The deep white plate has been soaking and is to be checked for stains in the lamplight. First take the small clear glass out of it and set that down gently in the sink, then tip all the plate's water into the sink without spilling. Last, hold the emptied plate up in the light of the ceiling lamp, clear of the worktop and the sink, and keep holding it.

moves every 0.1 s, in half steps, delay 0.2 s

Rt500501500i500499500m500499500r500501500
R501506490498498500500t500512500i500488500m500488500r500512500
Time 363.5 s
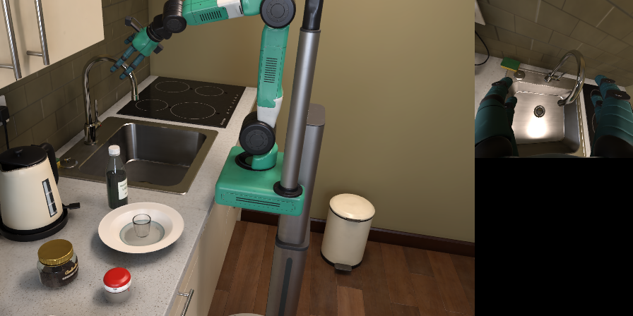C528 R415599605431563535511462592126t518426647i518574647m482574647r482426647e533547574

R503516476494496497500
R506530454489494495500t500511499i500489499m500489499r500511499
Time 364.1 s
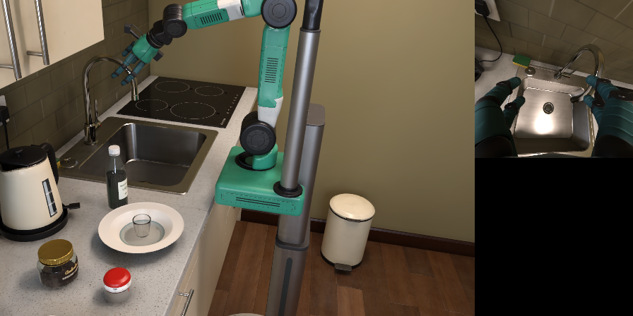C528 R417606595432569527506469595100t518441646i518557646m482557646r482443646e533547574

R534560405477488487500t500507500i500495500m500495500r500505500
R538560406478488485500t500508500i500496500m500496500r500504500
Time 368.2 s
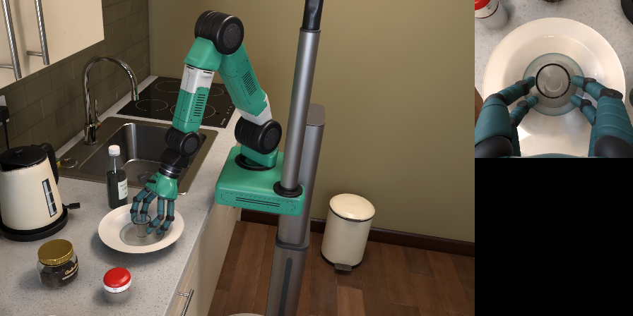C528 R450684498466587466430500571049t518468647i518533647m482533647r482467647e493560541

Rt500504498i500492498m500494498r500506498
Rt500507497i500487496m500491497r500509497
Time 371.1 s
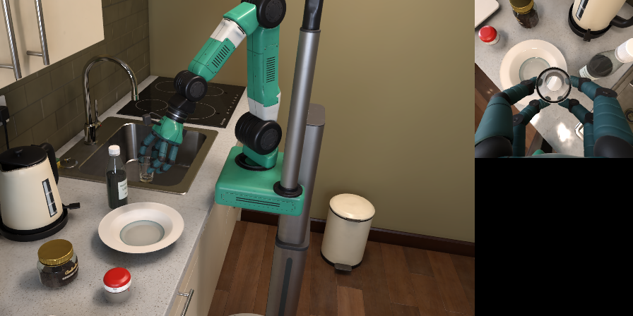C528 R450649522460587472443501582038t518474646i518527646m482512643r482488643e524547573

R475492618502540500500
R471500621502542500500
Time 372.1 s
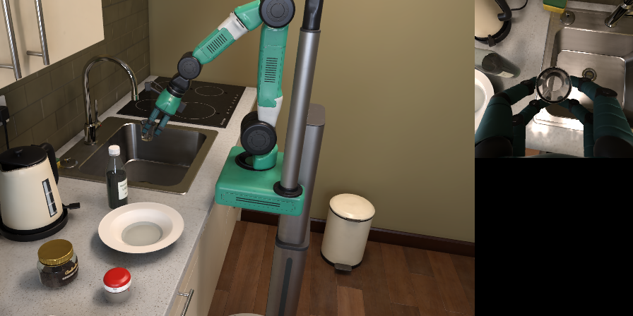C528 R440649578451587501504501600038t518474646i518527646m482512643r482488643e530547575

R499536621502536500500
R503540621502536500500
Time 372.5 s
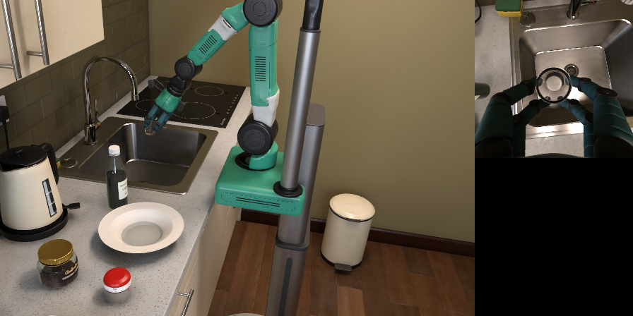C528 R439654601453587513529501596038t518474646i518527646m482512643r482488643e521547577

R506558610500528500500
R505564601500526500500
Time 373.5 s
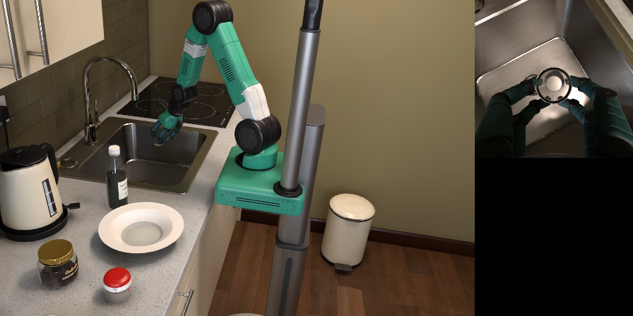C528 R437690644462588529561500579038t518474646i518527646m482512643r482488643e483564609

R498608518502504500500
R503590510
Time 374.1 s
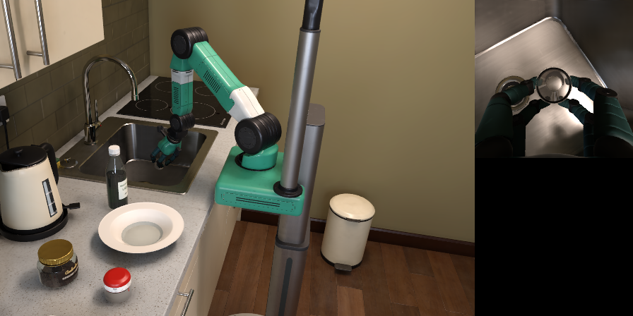C528 R436720651463587531564500577038t518474646i518527646m482512643r482488643e465590626

R500524500
R500520500
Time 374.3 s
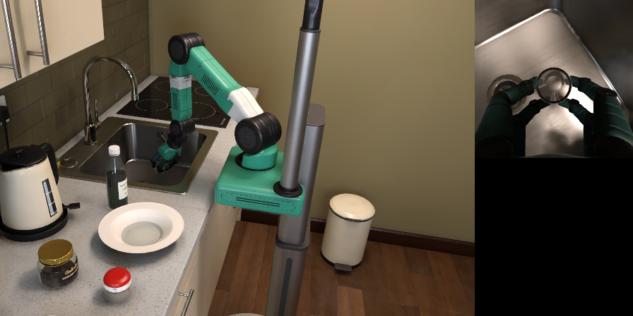C528 R436725651463587531564499577038t518474646i518527646m482512643r482488643e463595629

R502514498
hold
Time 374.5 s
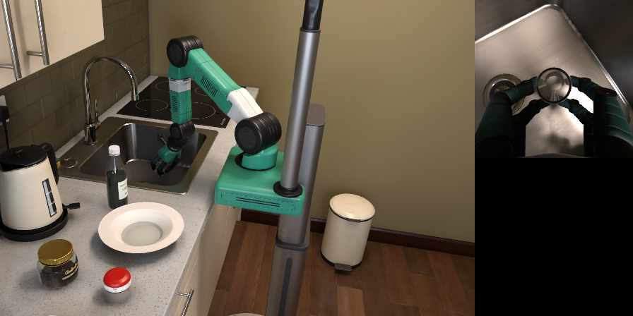C528 R436727651463587532564499577038t518474646i518527646m482512643r482488643e461597629

R502504498
hold
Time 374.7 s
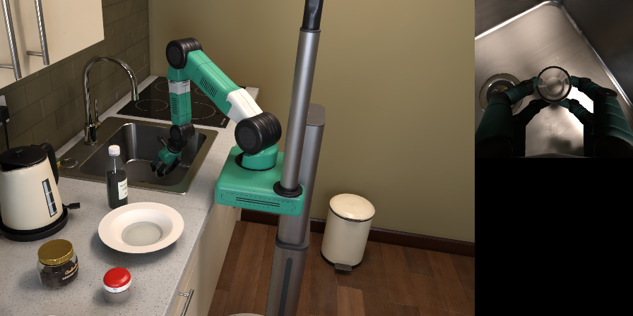C528 R436729651463587532564499577038t518474646i518527646m482512643r482488643e461599630

hold
Rt500507499i500490498
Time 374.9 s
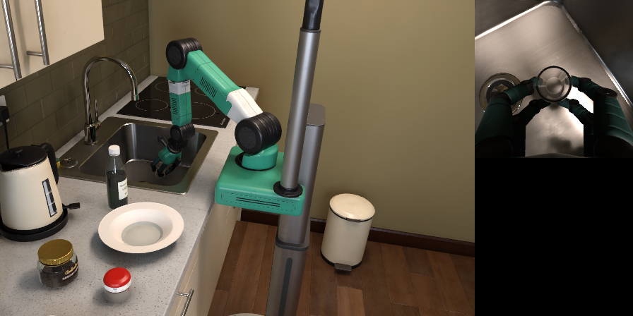C528 R436729651463587532564499577038t519474646i518527646m482512643r482488643e461599630

Rt500501500i500498500
Rt500498500i500502500m500502500r500498500
Rt500496500i500504500m500504500r500496500
R500502500t500492500i500508500m500513502r500487502
Rt500486500i500514500m500523503r500477503
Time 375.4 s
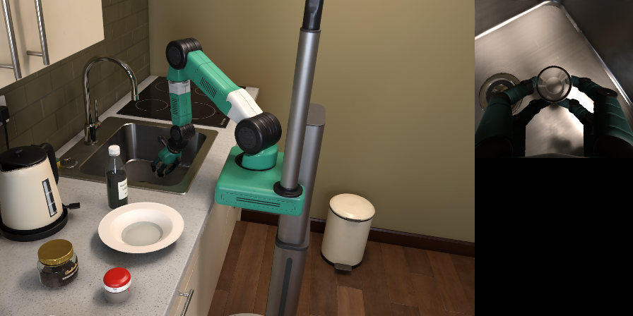C528 R436729651463587532564499577040t519472647i518528647m482513643r482487643e461599630

Rt500491500i500509500m500522503r500478503
Rm500516502r500484502
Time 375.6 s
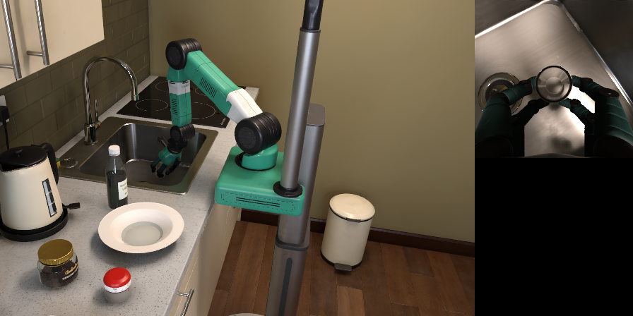C528 R436729651463587532564499577046t519469647i518531647m482516643r482484643e461599630

hold
Rm500504500r500496500
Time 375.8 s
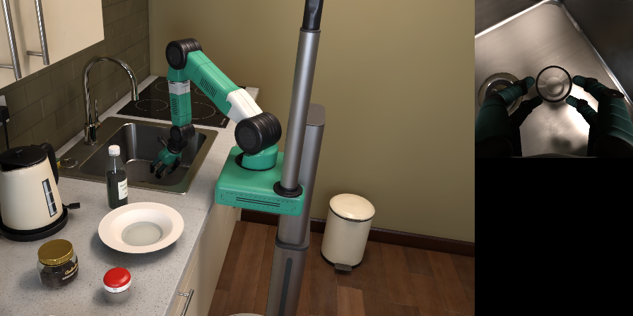C528 R436729651463587532564499577063t519460647i518539647m482531646r482469646e461599630

hold
hold
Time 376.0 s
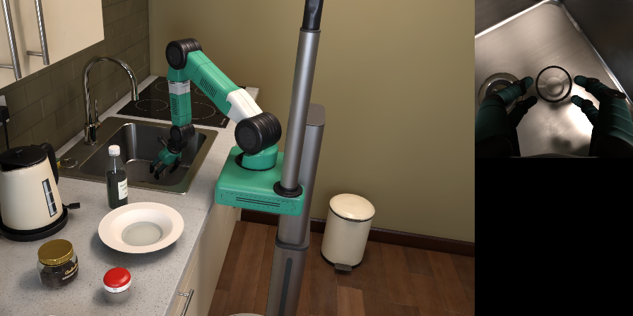C528 R436729651463587532564499577064t519460647i518540647m482538647r482462647e461599630

R502482498
R504460497
R507434491
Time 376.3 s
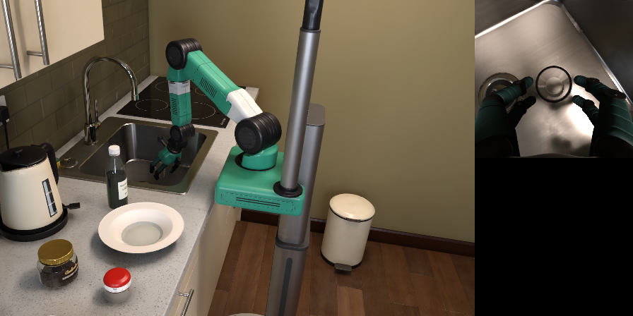C528 R436729651463587532564499577064t519460647i518540647m482540646r482460646e461599630

R510420487500496500500t500506500i500494500m500494500r500506500
R502422480502484500500t500512500i500488500m500488500r500512500
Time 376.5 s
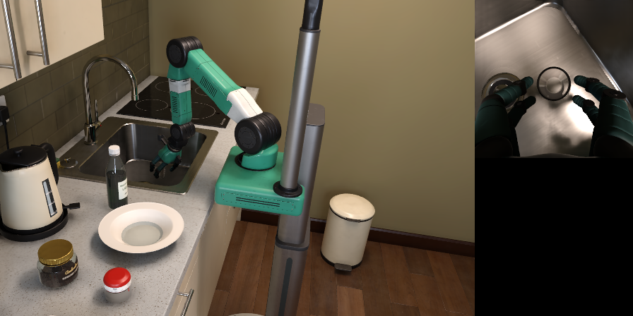C528 R437726650463587532564499577064t519460647i518540647m482540646r482460646e462596629

R495432473506470501500t500512500i500488500m500488500r500512500
R482448466510456501500t500512500i500488500m500488500r500512500
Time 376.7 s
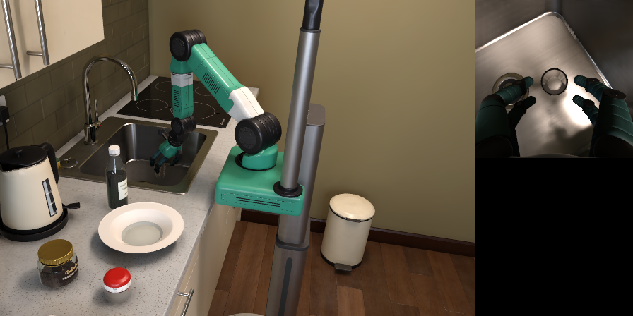C528 R438719649462587531563499577062t519461647i518539647m482539646r482461646e466589626

R474460463512448501500t500504500i500496500m500496500r500504500
R471466456514440504500t500505499i500493499m500494499r500506499
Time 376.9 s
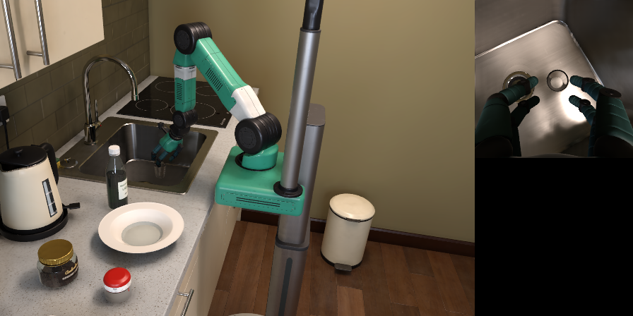C528 R437712647460587529556498583045t519470647i518531647m482531647r482469647e469582623

R474466452514436504500t500504500i500495500m500496500r500504500
R476464447513436506500m500495500r500505500
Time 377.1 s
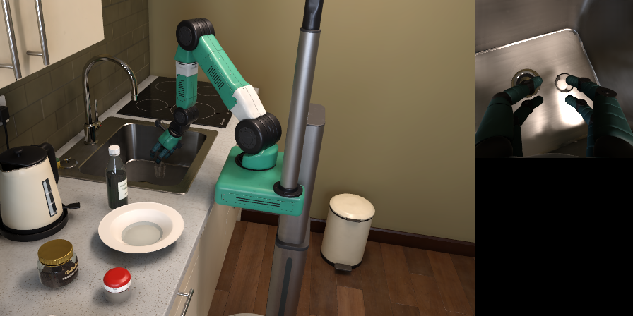C528 R435707643455585526542495591035t519475647i518526647m482526646r482474646e471579621

R479466443515436506500t500500501i500500501m500499500r500501500
R481468439515436508500t500503499i500494499m500495499r500505499
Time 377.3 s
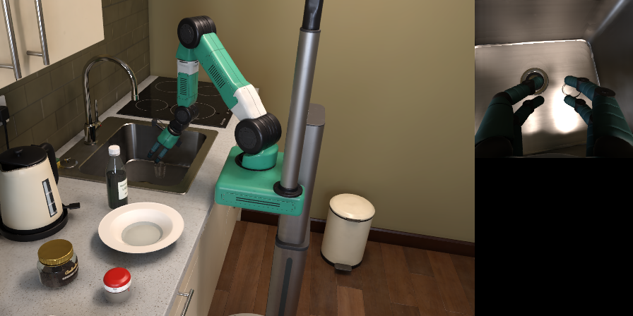C528 R432704638449584520522491597030t519477646i518523646m482524646r482476646e473577619

R482468437515436508500t500501500i500499500m500500501r500500501
R486468436515436510500t500504499i500494498m500495499r500505499
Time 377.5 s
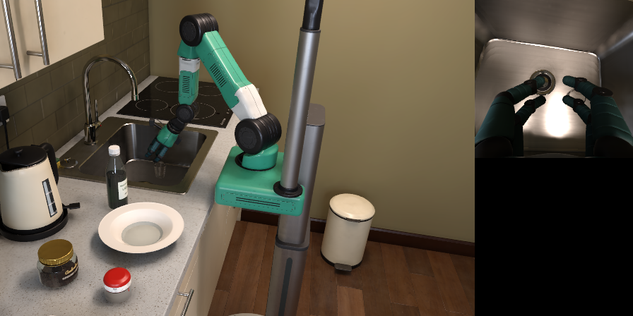C528 R430701633444582512501486599027t519479647i518522647m482522646r482478646e474575617

R488468432515436510500t500500501i500501501m500500501r500500501
R491470430513436512500t500499500i500501500
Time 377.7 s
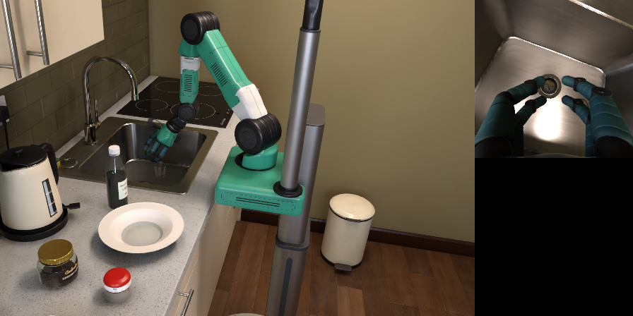C528 R428697626440580504481480596023t519480646i518519646m482520646r482480646e475573616

R493470427512436514500
R497472425512438514500t500499500i500501500
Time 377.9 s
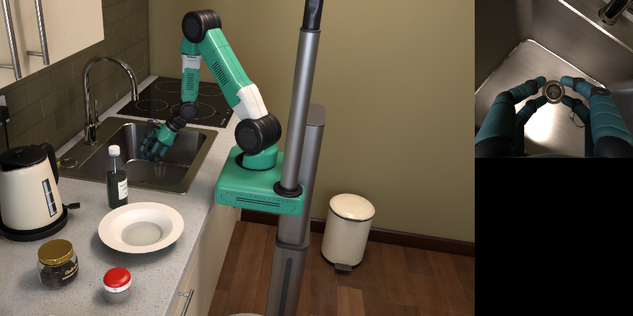C528 R427694620437578496462474589021t519481646i518518646m482519646r482481646e477571614

R501472424512436516500
R506474422510436515500
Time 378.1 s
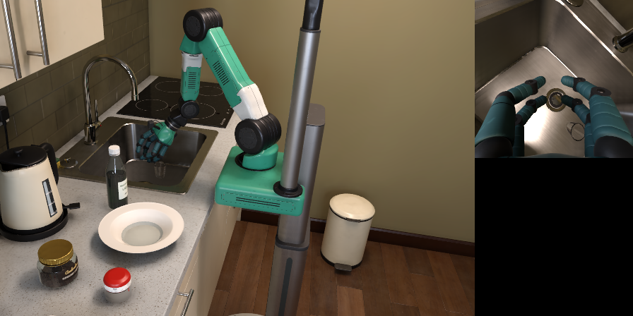C528 R426691612436576485445469577024t519480646i518520646m482520647r482480647e478570613

R510476423510436517500
R514474423508436517500
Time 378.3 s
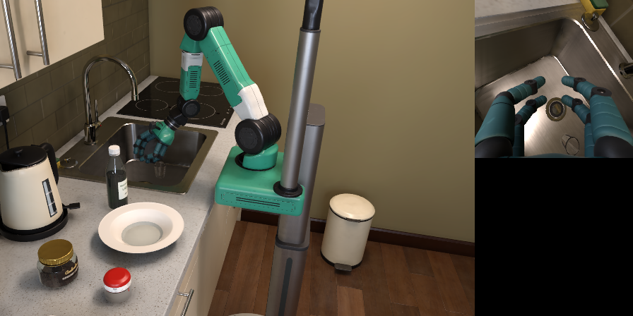C528 R426688605437574476432462563025t519479647i518520646m482520647r482480647e478568611

R520474422508436519500
R526476425506436519500
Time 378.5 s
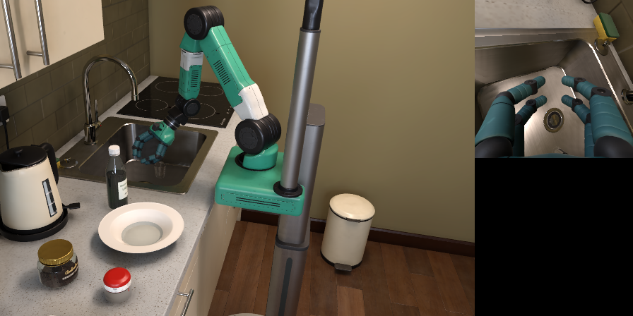C528 R427686597439571465422456546025t519479647i518520646m482520647r482480647e478567609

R530480425506436519500
R531480427506438519500
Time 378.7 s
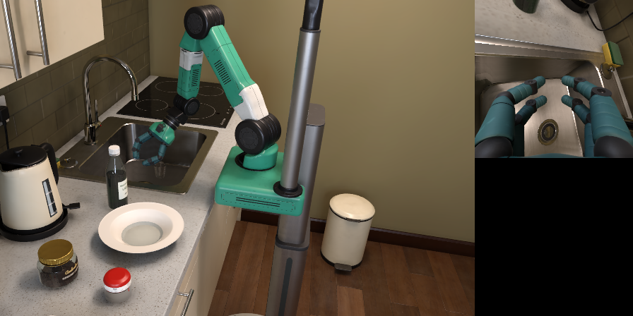C528 R429683589444569454417450527025t519479647i518520646m482520647r482480647e479566608

R533480428505438521500
R537482428505438521500
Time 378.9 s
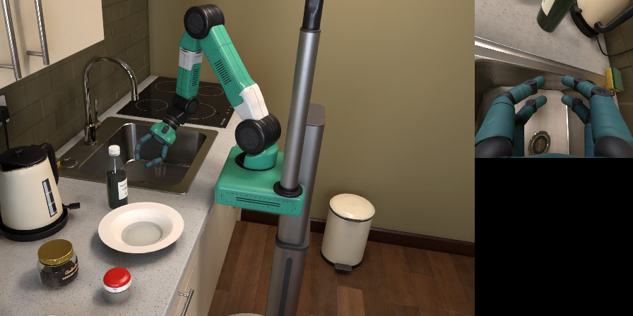C528 R432681581450567445417445508025t519479647i518520646m482520647r482480647e479566606

R537486430505438523500
R535488430507438525500
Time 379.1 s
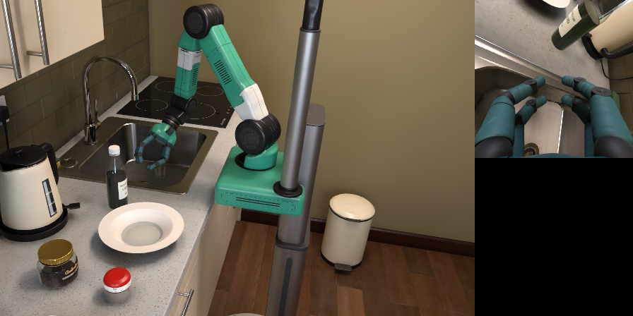C528 R435679574458565437421439490025t519479647i518520646m482520647r482480647e478565604

R531488429505438527500
R525492427506440529500
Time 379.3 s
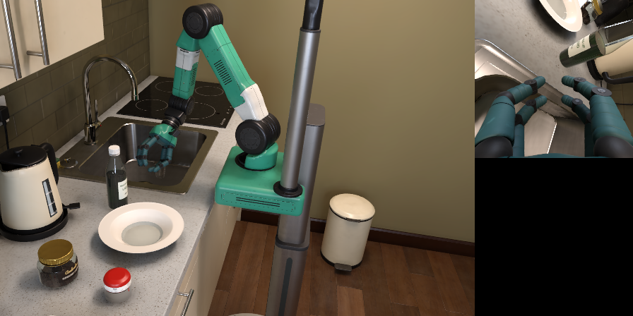C528 R439678567467563430430434473025t519479647i518520646m482520647r482480647e478565601

R520494424506444531500
R513496425504450533500
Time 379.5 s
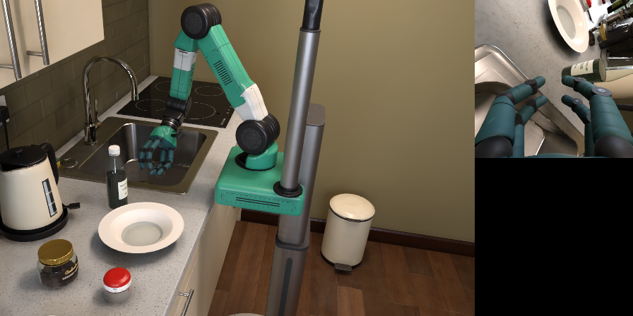C528 R443676560476562426443429459025t519479647i518520646m482520647r482480647e477564598

R511496431502454531500
R509498441503462527500
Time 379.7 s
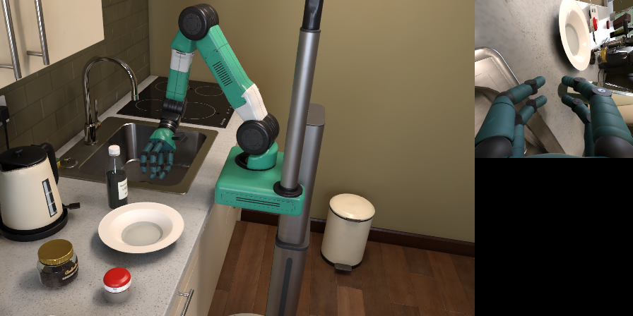C528 R445676553484562423460425447025t519479647i518520646m482520647r482480647e475564594

R510500453501470520500
R508500467500478514500
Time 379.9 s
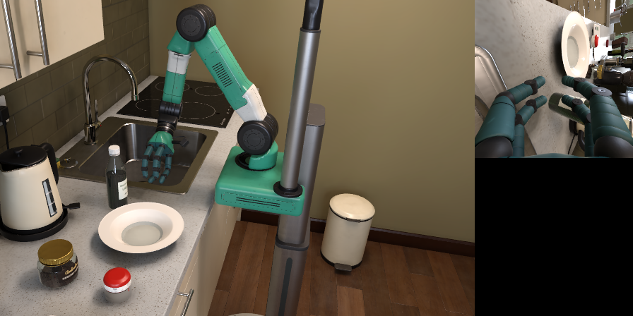C528 R447675546490561422477422442025t519479647i518520646m482520647r482480647e474564589

R505500478501486510500
hold
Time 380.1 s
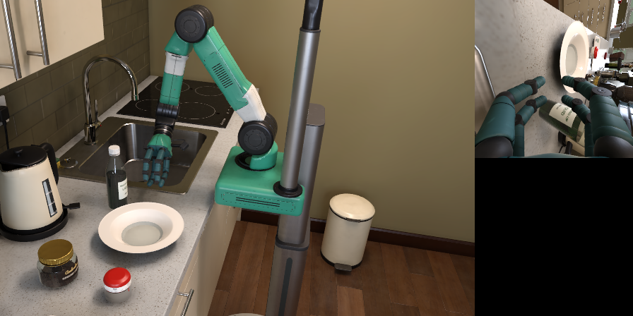C528 R448675541494562422489421439025t519479647i518520646m482520647r482480647e473564586

R503500494500498502500
hold
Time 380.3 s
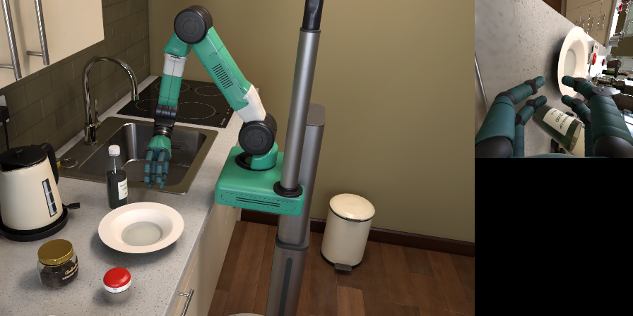C528 R448675538496562421496421439025t519479647i518520646m482520647r482480647e472564584

hold
hold
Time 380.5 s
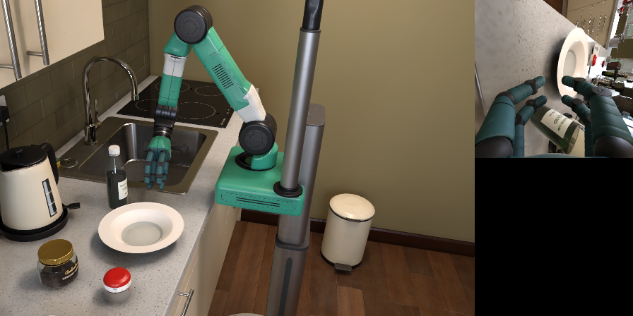C528 R449675538496562421497421438025t519479647i518520646m482520647r482480647e472564584

R500508488
R498518471
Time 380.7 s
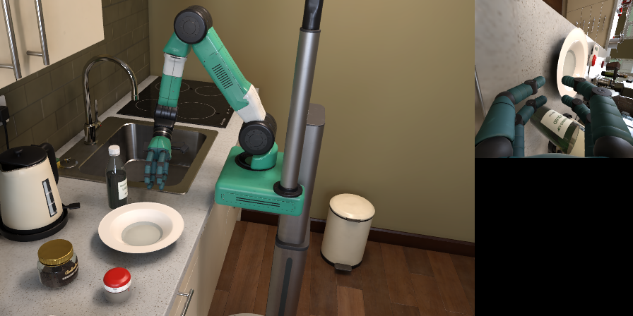C528 R449675538497561421497421439025t519479647i518520646m482520647r482480647e472564584

R498530455
R497534447
